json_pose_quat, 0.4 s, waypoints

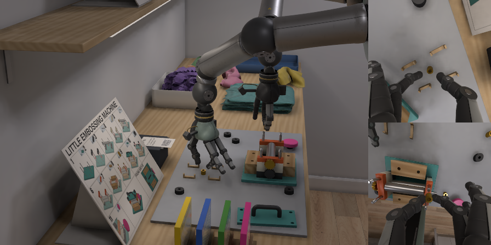R 407 -68 149, 0 -1 -100, 26 -97 0, 10, tips 0 -16 144, 23 79 144, 0 12 146, -23 78 145. L 594 62 53, 1 1 -100, 85 -53 0, 28, tips 0 23 145, 23 -99 132, 0 -22 147, -23 -100 131. Base. Camera 337 1568 765, 19 -92 -35, -98 -21 -1
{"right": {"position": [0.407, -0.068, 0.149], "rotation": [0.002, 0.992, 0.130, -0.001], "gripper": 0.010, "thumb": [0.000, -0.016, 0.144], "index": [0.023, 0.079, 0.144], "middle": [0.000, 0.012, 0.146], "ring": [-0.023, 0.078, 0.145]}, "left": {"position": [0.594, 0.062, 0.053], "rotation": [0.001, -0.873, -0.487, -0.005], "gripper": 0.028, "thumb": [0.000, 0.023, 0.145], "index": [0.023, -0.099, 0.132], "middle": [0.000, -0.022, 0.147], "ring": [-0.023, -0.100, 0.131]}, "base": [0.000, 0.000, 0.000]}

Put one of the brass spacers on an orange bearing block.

{"right": {"position": [0.409, -0.068, 0.146], "rotation": [0.000, 0.992, 0.126, -0.001], "gripper": 0.000, "thumb": [0.000, -0.009, 0.142], "index": [0.023, 0.078, 0.144], "middle": [0.000, 0.000, 0.142]}, "left": {"rotation": [0.001, -0.874, -0.486, -0.006], "index": [0.023, -0.103, 0.128], "ring": [-0.023, -0.103, 0.128]}, "base": [0.001, 0.001, 0.000]}
